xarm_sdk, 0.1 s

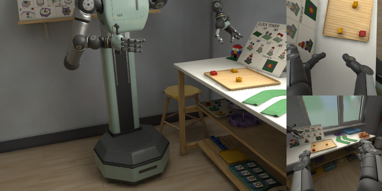R 490 -95 1020, 54 84 -7, 84 -54 -2, 126, tips 0 -75 145, 23 74 147, 0 74 147, -23 74 147. L 366 565 934, 46 -4 -89, -17 -98 -4, 45, tips 0 32 145, 23 -98 133, 0 -31 146, -23 -103 129. Base. Camera 1791 -694 1253, -86 39 -34, 44 90 -7
right.set_servo_cartesian([490.2, -95.0, 1020.2, -161.4, -85.6, 38.5])
right.set_gripper_position(850)
right.move_thumb(0.0, -75.3, 145.1)
right.move_index(23.0, 73.6, 146.7)
right.move_middle(0.0, 73.6, 146.7)
right.move_ring(-23.0, 73.6, 146.7)
left.set_servo_cartesian([365.9, 565.1, 933.7, -177.4, -27.5, -11.1])
left.set_gripper_position(301)
left.move_thumb(0.0, 31.7, 144.6)
left.move_index(23.0, -98.0, 133.2)
left.move_middle(0.0, -30.7, 146.1)
left.move_ring(-23.0, -102.7, 129.1)
base.move(0.0, 0.0, 0.0)

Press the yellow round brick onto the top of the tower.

right.set_servo_cartesian([490.3, -95.0, 1020.3, -161.9, -85.7, 39.0])
left.set_servo_cartesian([404.7, 528.2, 921.8, -177.9, -29.9, -12.9])
left.set_gripper_position(300)
left.move_thumb(0.0, 31.8, 144.3)
left.move_index(23.0, -102.7, 128.8)
left.move_middle(0.0, -30.4, 146.1)
left.move_ring(-23.0, -102.8, 129.4)
